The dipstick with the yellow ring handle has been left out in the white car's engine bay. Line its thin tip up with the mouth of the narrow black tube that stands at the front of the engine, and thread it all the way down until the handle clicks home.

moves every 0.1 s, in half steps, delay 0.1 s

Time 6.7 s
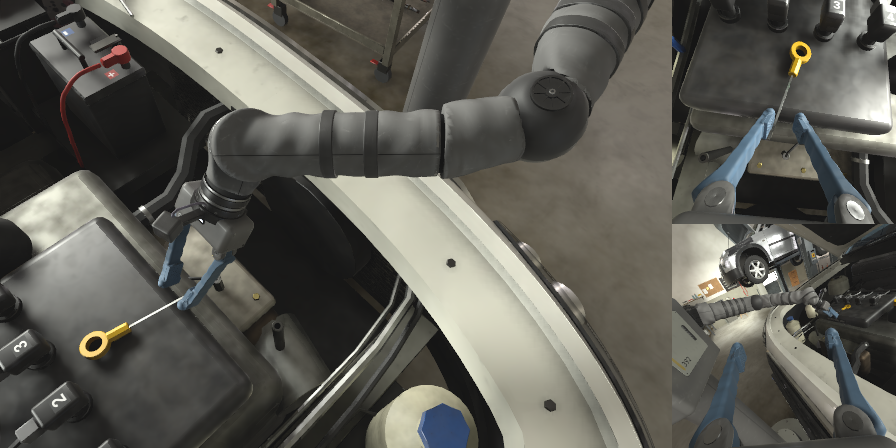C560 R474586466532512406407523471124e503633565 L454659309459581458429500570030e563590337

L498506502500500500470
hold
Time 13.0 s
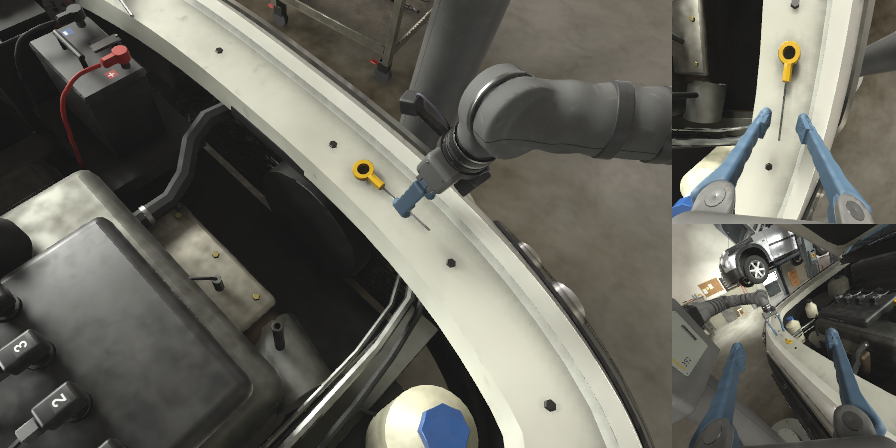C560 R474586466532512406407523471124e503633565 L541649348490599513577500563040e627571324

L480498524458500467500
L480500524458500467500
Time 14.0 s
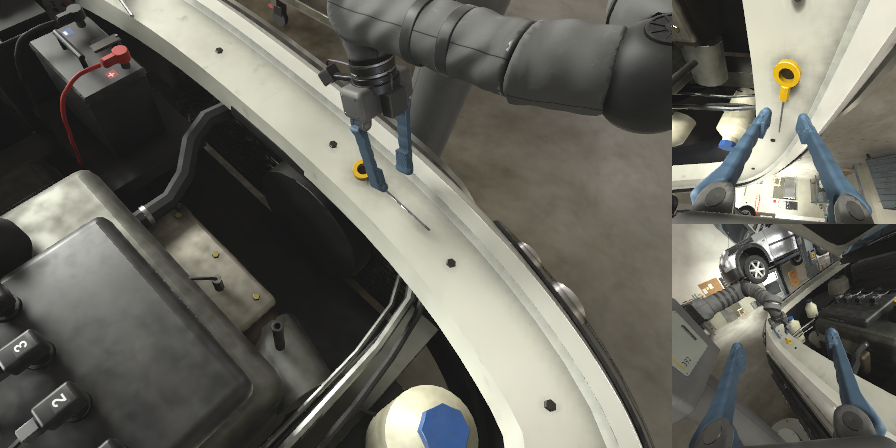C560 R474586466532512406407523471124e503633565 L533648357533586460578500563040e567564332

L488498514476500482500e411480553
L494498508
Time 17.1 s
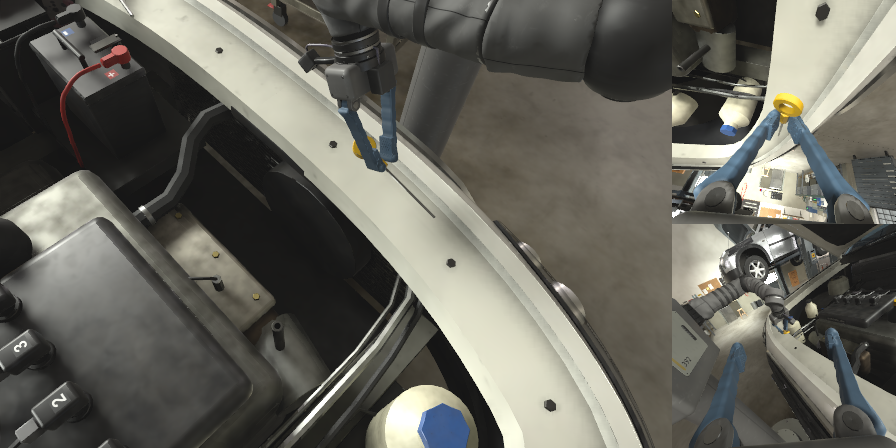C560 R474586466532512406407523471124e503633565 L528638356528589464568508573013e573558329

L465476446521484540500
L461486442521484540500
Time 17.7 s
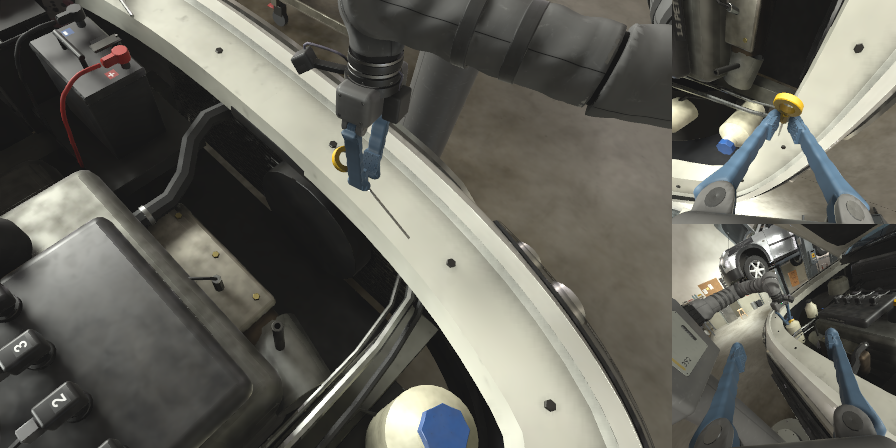C560 R474586466532512406407523471124e503633565 L519634343500599483553514584013e596565323

L459490437519484542500
L459490437521484542500
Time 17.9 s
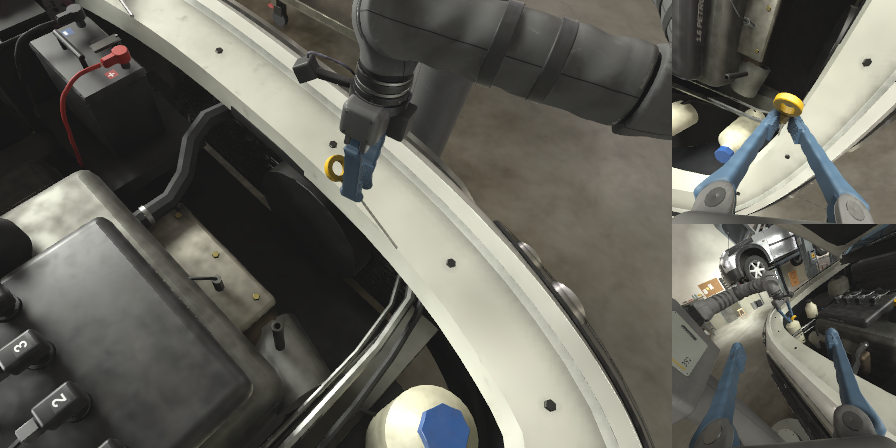C560 R474586466532512406407523471124e503633565 L515633338489599488547516587013e602568322

L461490438521484542500
L461490438521484544500
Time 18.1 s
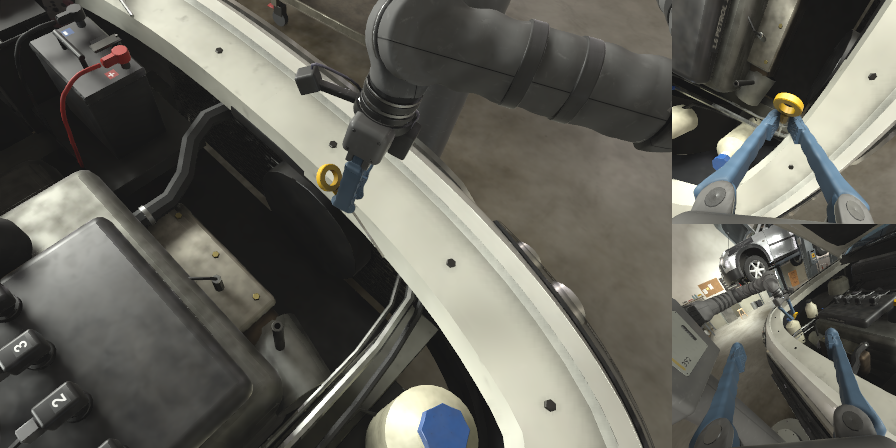C560 R474586466532512406407523471124e503633565 L512633333479597494542515590013e608570322

L459488437521484544500
L459488437521482544500
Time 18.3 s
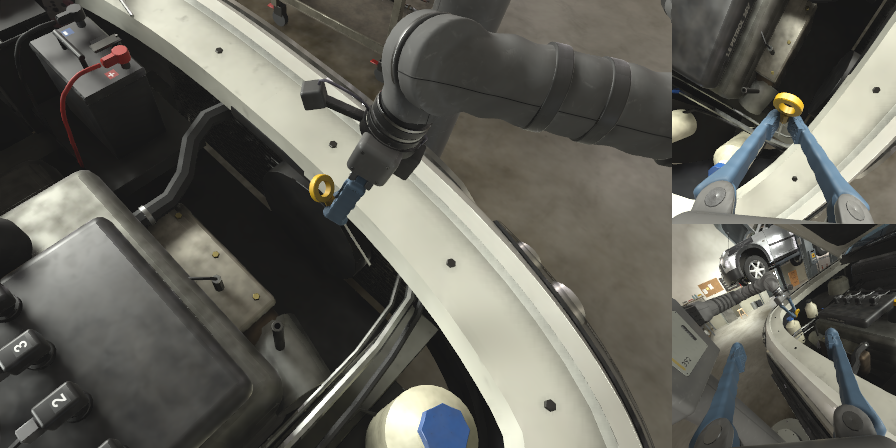C560 R474586466532512406407523471124e503633565 L509632328468595498536514592013e613572322

L459488435521482544500
L459488435521482544500
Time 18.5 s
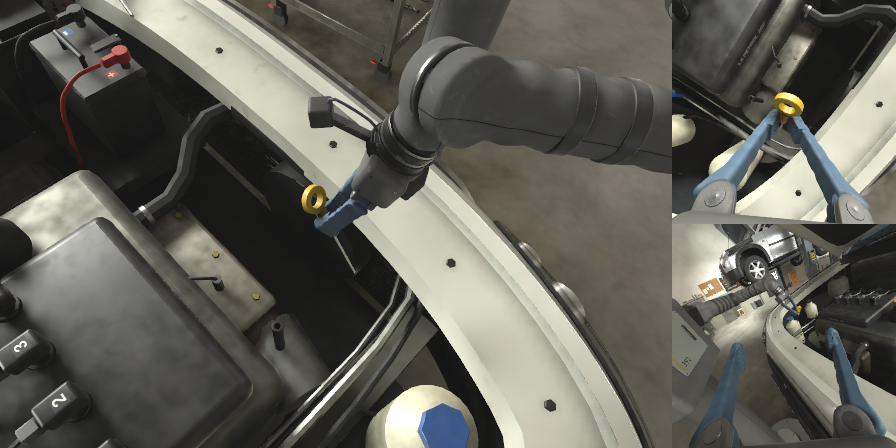C560 R474586466532512406407523471124e503633565 L505631323457590502530512595013e617574323

L459488435521482544500
L459488435521484544500
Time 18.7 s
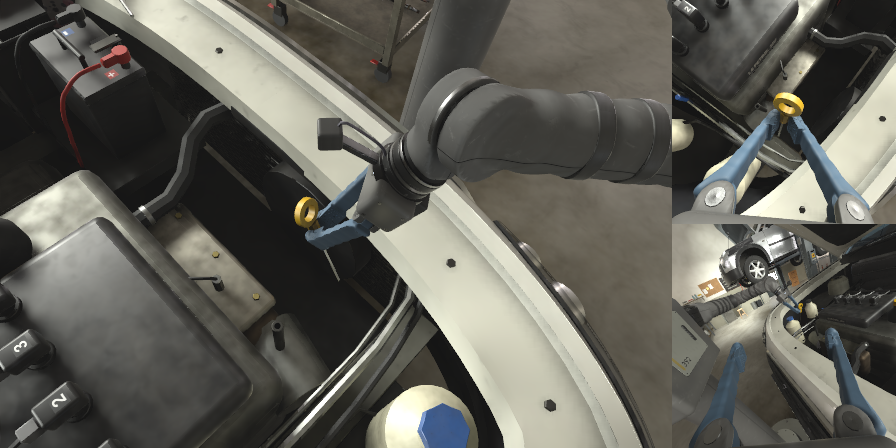C560 R474586466532512406407523471124e503633565 L502630318446584505524510597013e620576323

L459488435519484544500
L461490438519484542500
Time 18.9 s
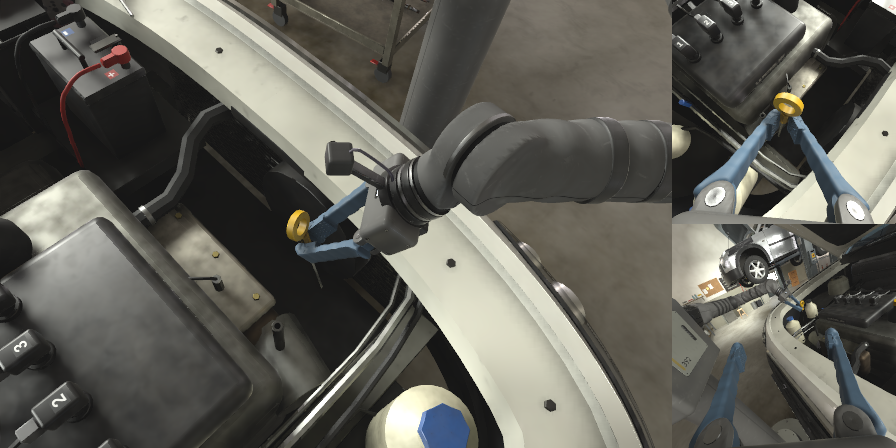C560 R474586466532512406407523471124e503633565 L499629313437577507519506598013e622578324

L463502442518486536500
L467518446514488528500
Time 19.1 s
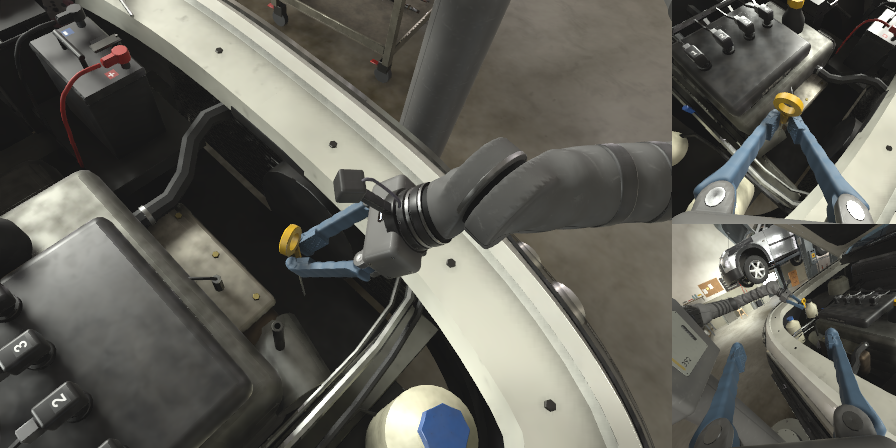C560 R474586466532512406407523471124e503633565 L496629308429569508514503599013e623581324

L473538454508492518500
L480552462504494510500
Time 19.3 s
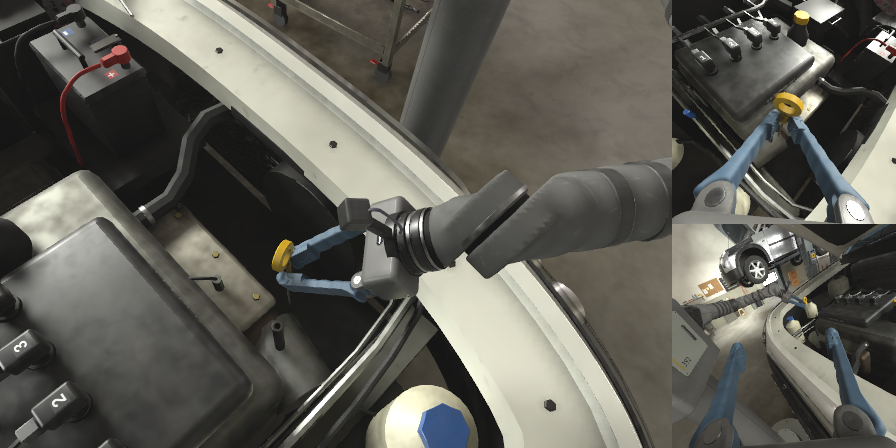C560 R474586466532512406407523471124e503633565 L493631304424565509512501599013e622583325

L486548474
L490538484
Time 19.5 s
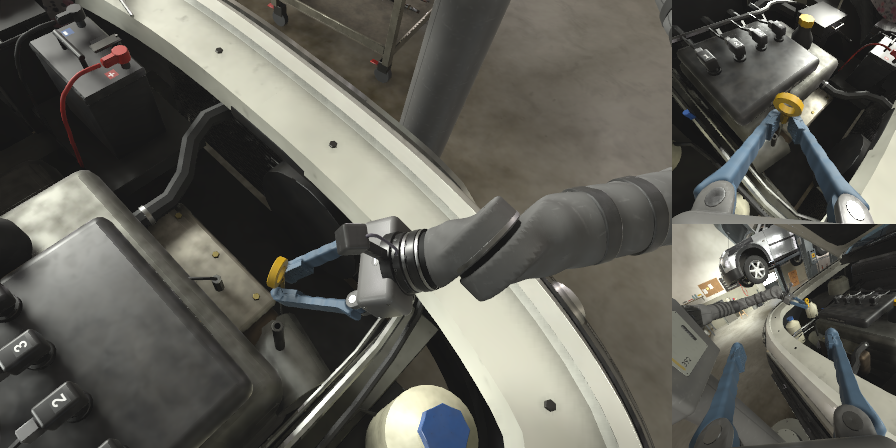C560 R474586466532512406407523471124e503633565 L492635301423563508511500599013e620586325

L494524490
hold
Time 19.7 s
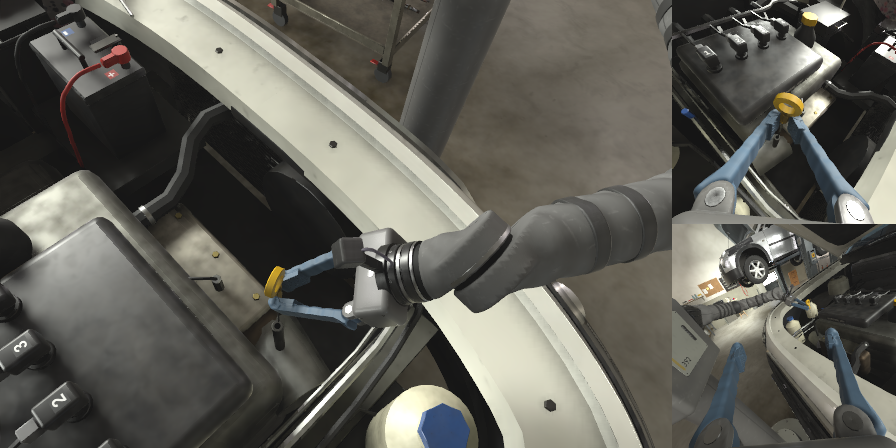C560 R474586466532512406407523471124e503633565 L491637300423563508510500599013e619587325

hold
hold
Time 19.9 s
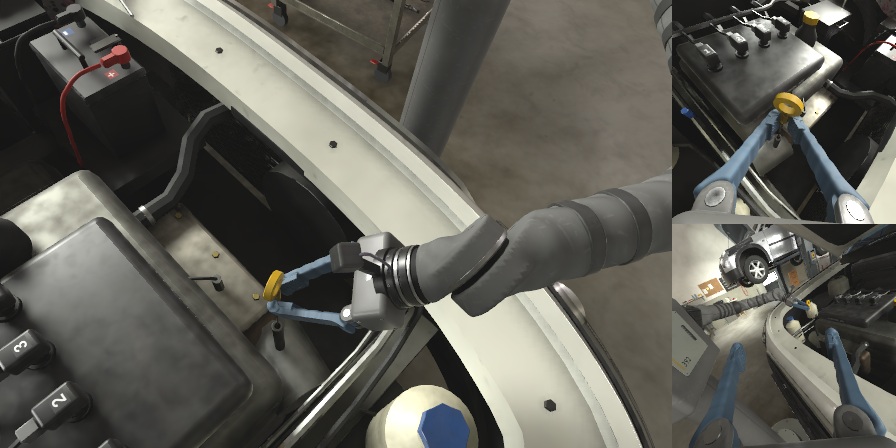C560 R474586466532512406407523471124e503633565 L491638300423563508510500599013e619587325

hold
L500502502
L500506502
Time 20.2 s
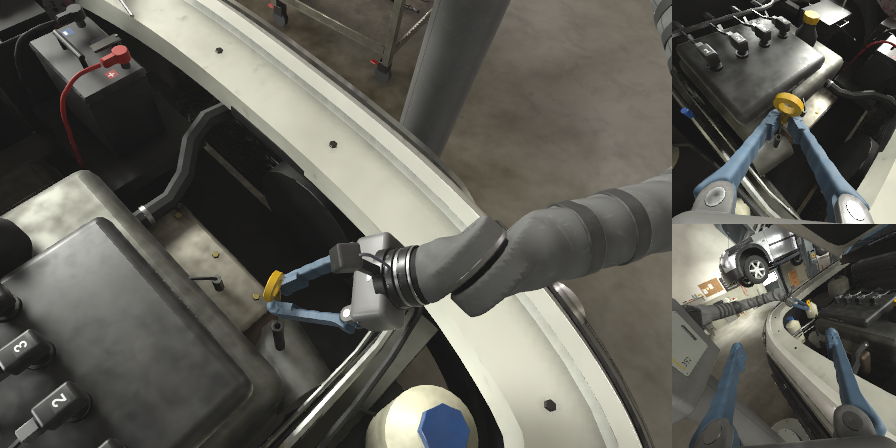C560 R474586466532512406407523471124e503633565 L491638300423563508510500599013e619587325

L500512502
L498516502
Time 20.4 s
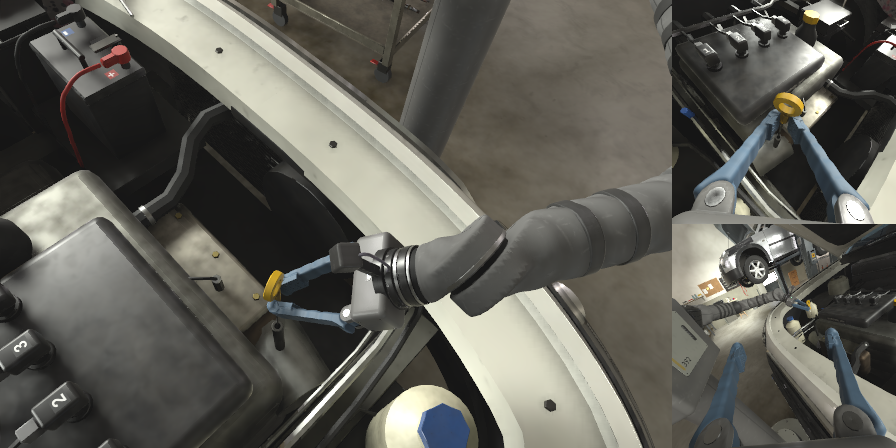C560 R474586466532512406407523471124e503633565 L491639300423563508510500599013e619588325

L498520500
L498524500
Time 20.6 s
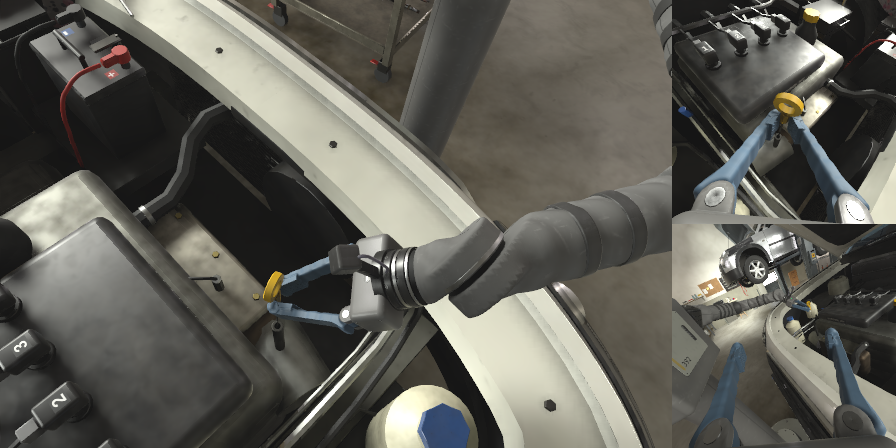C560 R474586466532512406407523471124e503633565 L491640301423563508511500599013e618588325

L500536500
L500548500
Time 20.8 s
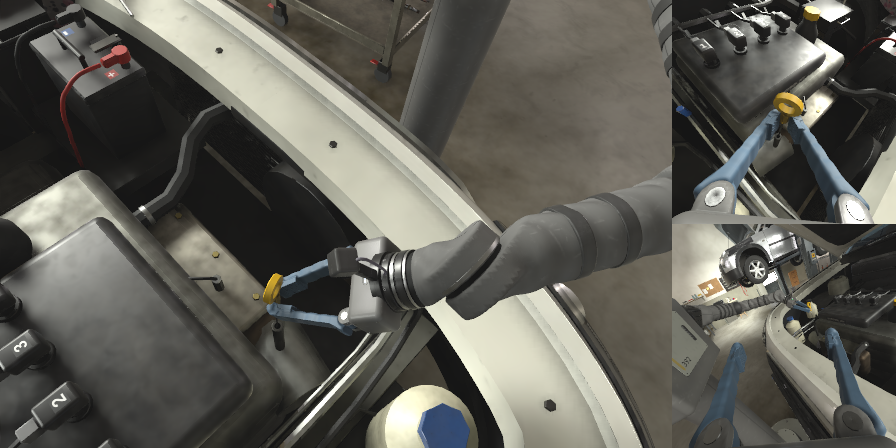C560 R474586466532512406407523471124e503633565 L491643301423563508511500599013e618589326

L500562500
L500572500
